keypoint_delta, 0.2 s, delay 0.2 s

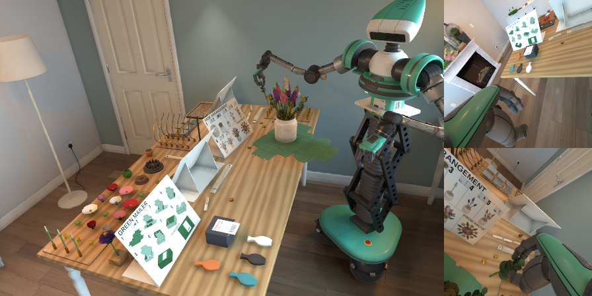R 214 789 2238, 28 96 3, -77 20 60, 19, tips 15 28 124, 24 63 125, 6 62 125, -10 43 56, -22 42 51. L 559 827 1212, 0 100 0, 92 0 39, 28, tips 15 -25 124, 24 -68 126, 6 -69 125, -10 -40 66, -21 -39 60. Base. Camera 1152, -4 50 87, 100 9 0

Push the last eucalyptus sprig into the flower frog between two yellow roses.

R442492406515491514538489496t501517495i499492498m500492497r500500500l501499500 L500500500500500499500500499t500500500i500500500m500500500r500499500l500500500 B500500500
